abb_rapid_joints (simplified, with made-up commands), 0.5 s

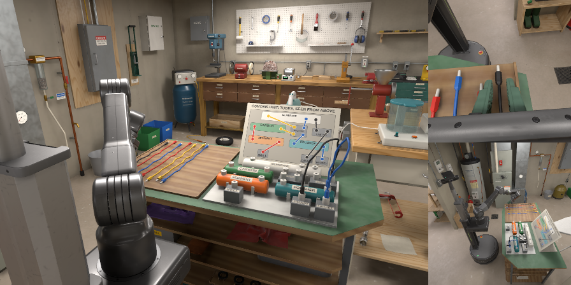R joints -39 69 37 28 110 39, 491 398 938, -72 0 -70, 0 100 0, 21. Torso joints 496. Base. Camera -433 -467 1445, 86 37 -33, 39 -92 -2
MoveAbsJ [-38.6,69.4,36.9,28.4,110.0,39.3], v10, fine, tool0;
g_MoveTo 20.7;
Set_torso [495.8];
Set_base [0.0,0.0,0.0];

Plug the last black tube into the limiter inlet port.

MoveAbsJ [-39.8,69.1,43.3,28.2,104.2,37.4], v80, fine, tool0;
Set_base [0.0,-0.1,0.0];
